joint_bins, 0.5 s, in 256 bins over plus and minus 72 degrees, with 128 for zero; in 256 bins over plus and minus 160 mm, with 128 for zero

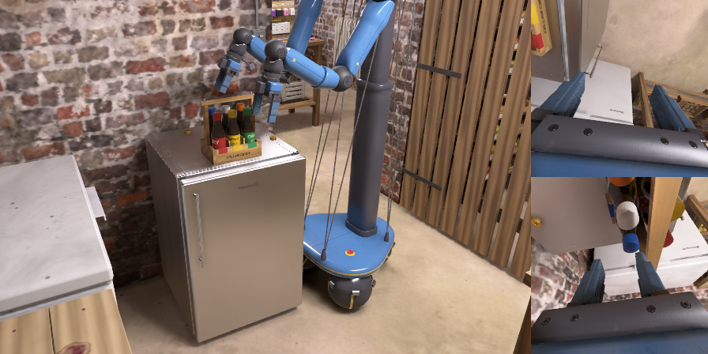R joints -12 20 106 -8 -98 13, 613 -135 1126, 48 -5 -88, 8 100 -1, 46. L joints 0 28 94 0 -109 0, 621 216 1110, 23 0 -97, 0 100 0, 94. Torso joints 831. Base. Camera 1426 1537 1626, -47 -77 -44, -85 53 -1

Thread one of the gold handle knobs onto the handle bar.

154 125 110 141 150 107 124 128 128 128 128 128 128 255 128 128 128 128
